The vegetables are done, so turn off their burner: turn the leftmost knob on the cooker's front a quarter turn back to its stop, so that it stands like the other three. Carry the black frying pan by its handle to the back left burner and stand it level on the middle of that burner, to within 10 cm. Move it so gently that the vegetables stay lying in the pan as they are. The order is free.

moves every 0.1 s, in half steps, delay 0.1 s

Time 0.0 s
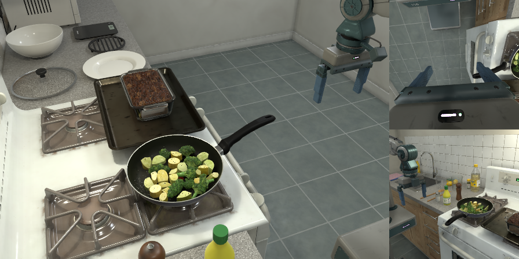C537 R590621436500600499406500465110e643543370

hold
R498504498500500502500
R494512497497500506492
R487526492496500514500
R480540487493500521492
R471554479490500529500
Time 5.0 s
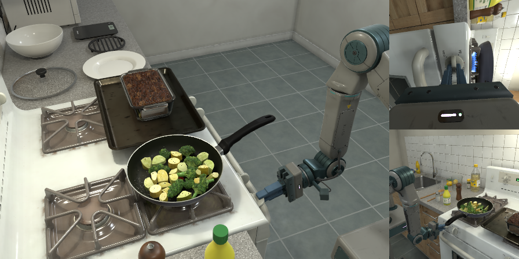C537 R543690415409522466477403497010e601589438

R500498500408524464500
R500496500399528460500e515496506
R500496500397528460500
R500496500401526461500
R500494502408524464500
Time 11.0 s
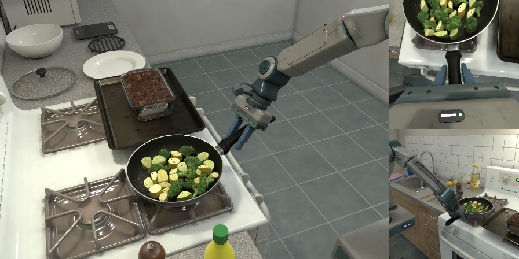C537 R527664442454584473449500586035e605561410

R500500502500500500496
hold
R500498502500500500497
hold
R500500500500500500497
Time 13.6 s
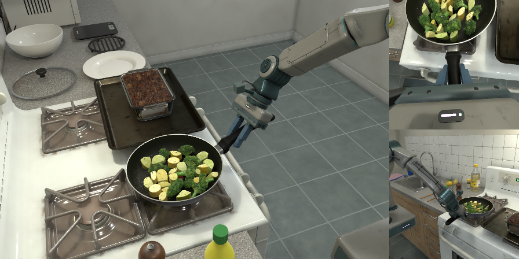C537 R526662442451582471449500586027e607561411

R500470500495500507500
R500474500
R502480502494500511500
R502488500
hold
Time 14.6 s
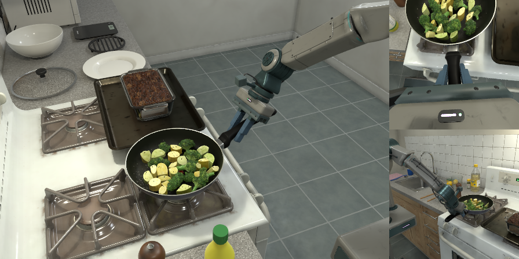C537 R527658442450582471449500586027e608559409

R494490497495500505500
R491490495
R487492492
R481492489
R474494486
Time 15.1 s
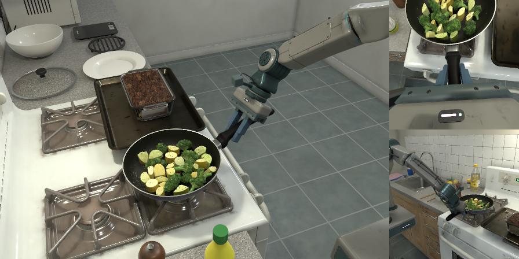C537 R524657441451582471450500586027e607560408

R464494482
R455494479
R447494476494500511500
R442494471
R438494470
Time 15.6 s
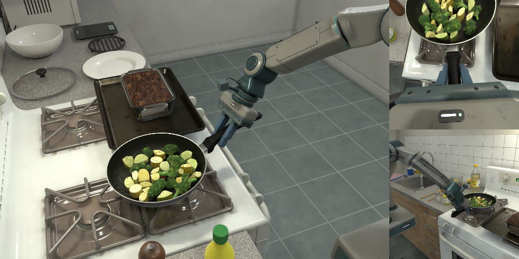C537 R513657435450582471450500587027e601562408

R432494467495498509500
R426494466
R427494464494500511500
R427494464494500511500
R427496464
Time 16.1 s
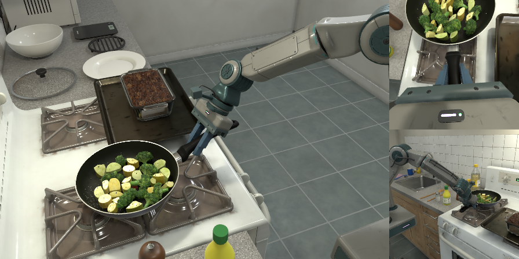C537 R496658428449581471450500587027e593567406

R428498467494498511500
R434500470
R440498471
R445500473
R451500476
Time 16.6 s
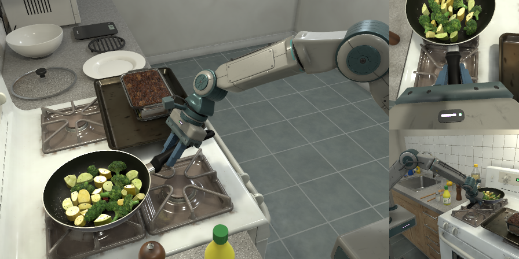C537 R479660420449581470450500586027e582574403

R460502482
R468500485
R476500488
R483498491
R491496495497500506500
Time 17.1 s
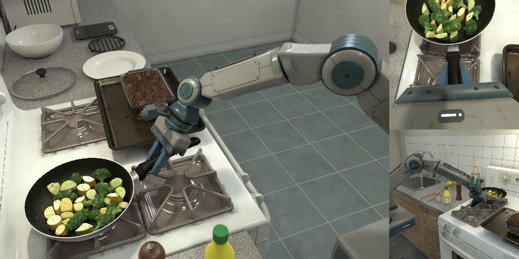C537 R470662416449581470450500586027e575581401

R494496497
R496496497
R498498500495500507500
R500496500
R500496500497500506500
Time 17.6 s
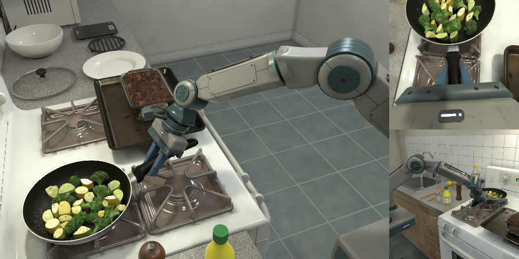C537 R470663416450582471450500586027e574582401

R500496500
R502498500500500502500
hold
hold
hold
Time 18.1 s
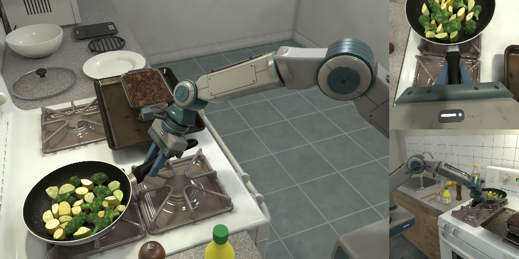C537 R470663416450582471450500586027e573582400

R500502500503500494519
R500500500
hold
R502498502
R502490502
R502480500500500500506
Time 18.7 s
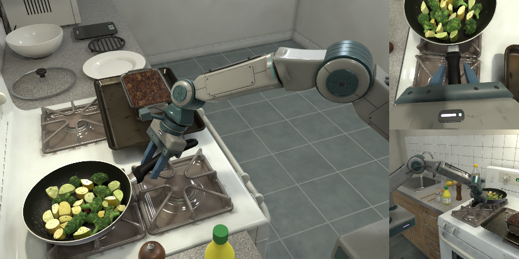C537 R469663416452583472450500586046e573582399

R504462503
R511446506500500500508
R528432514
R545428525500500500508
R561430538
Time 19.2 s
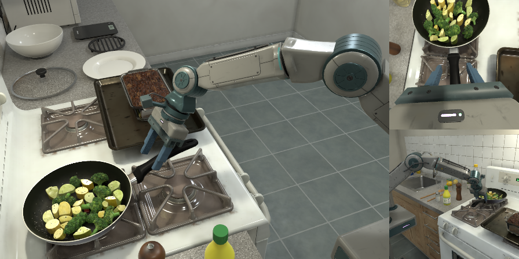C537 R472653417452583472450500586060e576578398

R569440541500498500507
R569448541
R560456533
R543468525500500498500
R526482514
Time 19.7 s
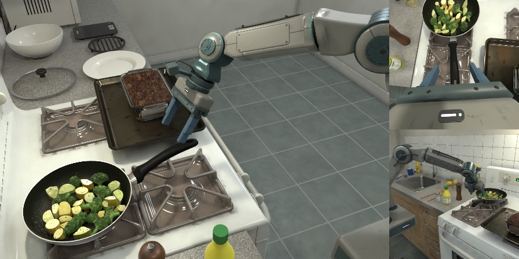C537 R488638426452583472449500586075e589567400

R511492506
R504498503
hold
hold
hold
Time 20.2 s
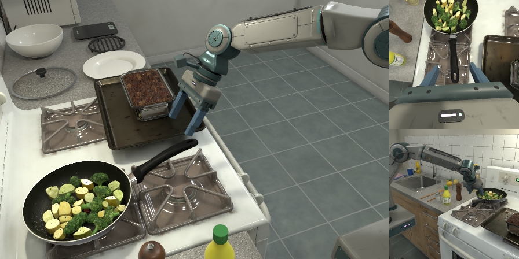C537 R491636428453584472449500586075e591565400

hold
hold
hold
hold
hold
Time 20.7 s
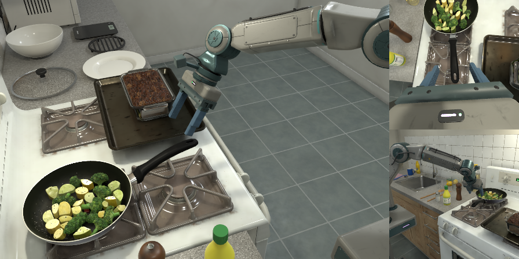C537 R491636428453584472449500586075e591565400

done
